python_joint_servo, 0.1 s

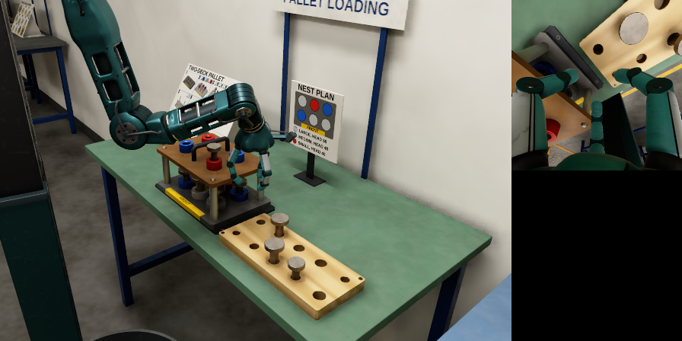R joints 31 6 107 36 -94 123, 416 -125 980, -1 1 -100, -82 -57 0, 58, tips 0 -37 153, 32 18 153, -32 19 153. Torso joints 841. Base. Camera -49 -1029 1511, 41 79 -45, 89 -46 1
arm.servo_j([0.543, 0.111, 1.864, 0.637, -1.641, 2.152])
arm.gripper.move(0.058)
arm.move_thumb(0.000, -0.037, 0.153)
arm.move_index(0.032, 0.018, 0.153)
arm.move_middle(-0.032, 0.019, 0.153)
torso.move(0.841)
base.move(0.000, 0.000, 0.000)

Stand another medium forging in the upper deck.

arm.servo_j([0.615, 0.191, 1.676, 0.653, -1.589, 2.027])
arm.gripper.move(0.057)
arm.move_thumb(0.000, -0.038, 0.153)
arm.move_middle(-0.032, 0.018, 0.153)
